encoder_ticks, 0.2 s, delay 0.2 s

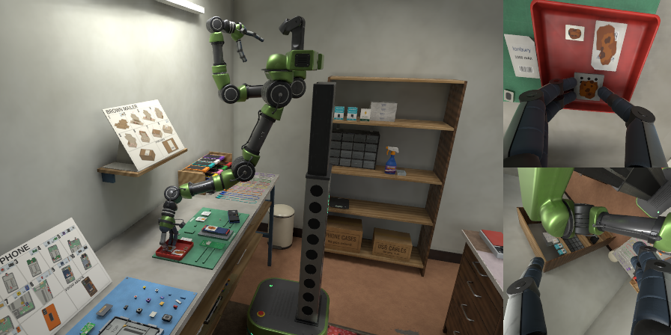R joints -34 80 95 7 100 -3, 306 -111 1761, -57 -42 -71, 50 51 -70, 126, tips 0 -75 146, 12 74 147, -12 74 147. L joints 27 18 60 -39 -63 -103, 515 500 882, -1 -1 -100, 0 100 -1, 30, tips 0 24 146, 12 -23 147, -12 -23 147. Torso joints 823. Base. Camera -202 1627 1694, 26 -91 -31, -96 -28 2
1661,2955,3133,2127,3190,2011,126,0,-75,146,12,74,147,-12,74,147,2353,2248,2731,1601,1326,878,30,0,24,146,12,-23,147,-12,-23,147,823,0,0,2048

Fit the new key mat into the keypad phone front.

1661,2955,3133,2127,3190,2011,126,0,-75,146,12,74,147,-12,74,147,2352,2244,2738,1603,1322,876,32,0,25,146,12,-24,147,-12,-24,147,823,0,0,2048
